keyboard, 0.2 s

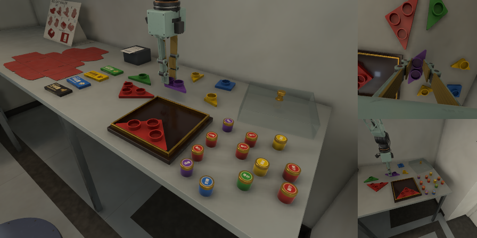R -36 325 774, 1 100 2, 58 -2 82, 40. Base. Camera 1236, 1 57 82, 100 -1 0

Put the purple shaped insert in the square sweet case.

> a4 r3 s56 x8
